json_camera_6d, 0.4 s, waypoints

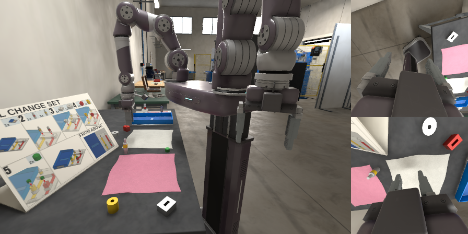R -241 23 897, -1 95 30, -9 -30 95, 45. L 205 53 401, -1 96 28, -93 -11 34, 94. Base. Camera 1236, 1 -96 -29
{"right": {"position": [-0.241, 0.023, 0.897], "rotation": [-0.996, 0.016, -0.087, -0.088, -0.301, 0.950], "gripper": 0.045}, "left": {"position": [0.205, 0.053, 0.401], "rotation": [-0.359, 0.260, -0.896, -0.933, -0.106, 0.343], "gripper": 0.094}, "base": [0.000, 0.000, 0.000]}

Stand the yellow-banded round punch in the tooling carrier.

{"right": {"position": [-0.237, 0.069, 0.770], "rotation": [-0.998, 0.007, -0.066, -0.065, -0.291, 0.954], "gripper": 0.045}, "left": {"position": [0.206, 0.053, 0.400], "rotation": [-0.359, 0.261, -0.896, -0.933, -0.108, 0.343], "gripper": 0.094}, "base": [0.000, 0.000, 0.000]}
